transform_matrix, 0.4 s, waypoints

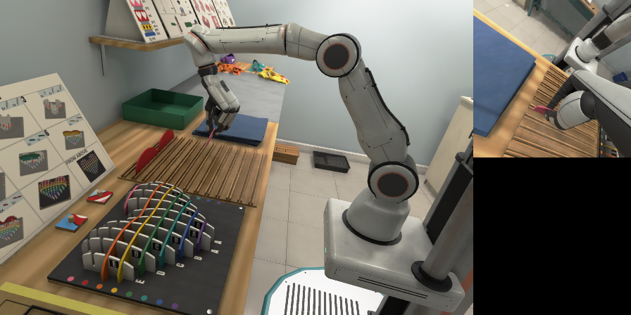R 618 -130 905, 25 2 -97, -97 2 -25, 0, tips 21 56 176, 23 76 177, 9 62 96, -14 57 85, -30 57 77. Base. Camera 344 783 1302, 17 -87 -46, -96 -25 12
matrix: -0.014 -0.967 0.253 0.618 -0.999 0.021 0.024 -0.130 -0.029 -0.252 -0.967 0.905; gripper: 0.000; thumb: 0.021 0.056 0.176; index: 0.023 0.076 0.177; middle: 0.009 0.062 0.096; ring: -0.014 0.057 0.085; little: -0.030 0.057 0.077
base: 0.000 0.000 0.000

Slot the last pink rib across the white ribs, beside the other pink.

matrix: 0.134 -0.963 0.233 0.621 -0.991 -0.124 0.056 -0.111 -0.025 -0.238 -0.971 0.960; thumb: 0.022 0.067 0.172; index: 0.025 0.063 0.173; middle: 0.009 0.062 0.091; ring: -0.015 0.059 0.081; little: -0.030 0.058 0.073
